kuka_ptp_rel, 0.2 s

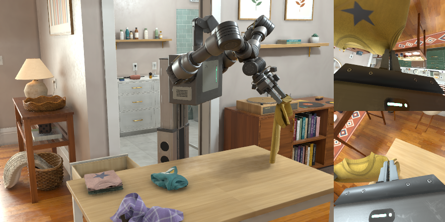R joints 122 22 -112 128 -70 -25 6, 554 -137 1138, 68 9 -73, 14 -99 1, 4. L joints 130 -6 -117 119 -72 -12 39, 530 44 1137, 68 9 -73, -14 99 0, 4. Torso joints 780. Base. Camera 962 -1828 1445, -51 83 -21, 85 52 -1

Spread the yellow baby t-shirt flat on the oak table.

R: PTP_REL {A1 3.74, A2 -5.22, A3 -3.65, A4 0.87, A5 -0.61, A6 -2.69, A7 9.31}
R: GRIP(5.4)
L: PTP_REL {A1 0.94, A2 1.77, A3 -1.16, A4 2.02, A5 0.15, A6 -5.31, A7 -2.10}
L: GRIP(6.6)
